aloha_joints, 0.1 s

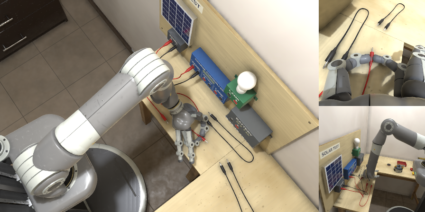R joints -6 64 7 108 105 -66 86, 572 -105 10, 24 -74 -63, -90 -41 15, 4, tips 0 -15 157, 30 116 165, 0 12 160, -30 120 161. Torso joints 845. Base. Camera 272 -275 1388, 15 26 -95, 85 -52 0
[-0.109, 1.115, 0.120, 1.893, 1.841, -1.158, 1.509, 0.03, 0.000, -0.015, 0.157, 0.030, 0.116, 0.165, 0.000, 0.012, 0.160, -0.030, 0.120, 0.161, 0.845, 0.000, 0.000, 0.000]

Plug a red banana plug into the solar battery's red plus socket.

[-0.111, 1.097, 0.120, 1.903, 1.856, -1.164, 1.493, 0.00, 0.000, 0.002, 0.145, 0.030, 0.110, 0.169, 0.000, -0.018, 0.138, -0.030, 0.112, 0.167, 0.845, 0.000, 0.000, 0.000]
